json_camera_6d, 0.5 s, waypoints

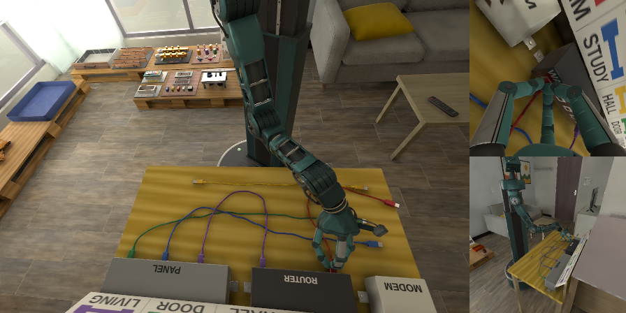R 257 281 551, -3 100 8, -93 0 -36, 5, tips 0 -15 151, -3 -2 146, -12 7 151. Base. Camera 684, -10 -57 -82
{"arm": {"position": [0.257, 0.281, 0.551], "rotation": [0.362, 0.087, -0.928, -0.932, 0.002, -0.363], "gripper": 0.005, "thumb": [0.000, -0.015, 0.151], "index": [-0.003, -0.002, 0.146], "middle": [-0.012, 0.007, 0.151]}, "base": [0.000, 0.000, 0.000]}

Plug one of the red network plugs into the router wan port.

{"arm": {"position": [0.257, 0.282, 0.552], "rotation": [0.361, 0.083, -0.929, -0.932, -0.002, -0.362], "gripper": 0.000, "thumb": [-0.001, -0.005, 0.146], "index": [-0.005, -0.003, 0.144], "middle": [0.000, -0.004, 0.143]}, "base": [0.000, 0.000, 0.000]}
